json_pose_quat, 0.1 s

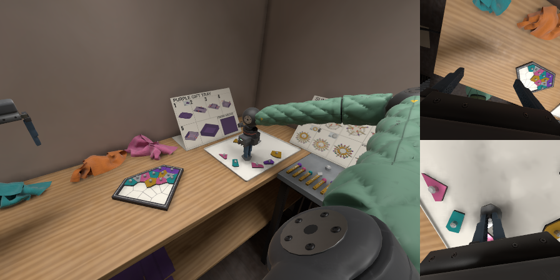R 504 -778 26, 0 0 -100, -17 -99 0, 11. L 788 -10 294, 0 0 -100, 0 -100 0, 110. Base. Camera 121 -73 552, 59 -64 -49, -74 -68 0
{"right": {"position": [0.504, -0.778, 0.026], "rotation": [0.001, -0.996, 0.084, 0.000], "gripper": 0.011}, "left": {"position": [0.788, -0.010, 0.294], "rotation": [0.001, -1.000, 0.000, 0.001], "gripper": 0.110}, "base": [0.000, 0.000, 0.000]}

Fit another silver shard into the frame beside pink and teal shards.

{"right": {"position": [0.507, -0.772, 0.041], "rotation": [0.002, -0.997, 0.071, 0.000], "gripper": 0.000}, "left": {"position": [0.788, -0.010, 0.295]}}
